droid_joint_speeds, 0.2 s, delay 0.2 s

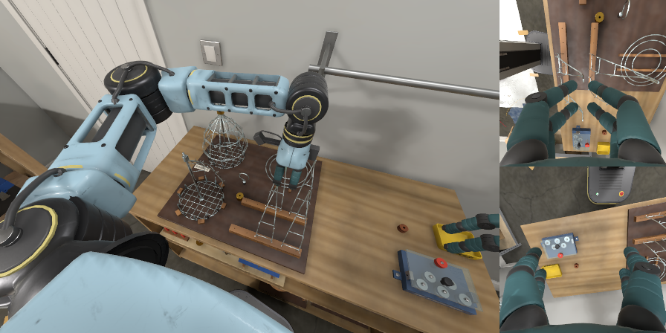R joints 110 71 -90 121 105 -102 -39, 386 -275 348, 0 0 -100, 0 100 0, 112, tips 19 -66 131, 19 66 131, -19 66 131, -19 -66 131. L joints 97 38 -89 111 -82 93 84, 410 95 281, -3 -1 -100, 98 17 -3, 14, tips 19 15 131, 19 -15 131, -19 -15 131, -19 15 131. Torso joints 770. Base. Head 30 50. Camera 120 37 666, 55 32 -77, 50 -87 0

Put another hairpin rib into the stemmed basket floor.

[0.00, 0.00, 0.00, 0.00, 0.00, 0.00, 0.00, 0.00, 0.000, 0.000, 0.000, 0.000, 0.000, 0.000, 0.000, 0.000, 0.000, 0.000, 0.000, 0.000, -0.02, 0.01, -0.02, 0.02, -0.02, -0.02, 0.00, 0.87, 0.000, 0.000, 0.000, 0.000, 0.000, 0.000, 0.000, 0.000, 0.000, 0.000, 0.000, 0.000, 0.000, 0.000, 0.000, 0.00, 0.00, 0.00]
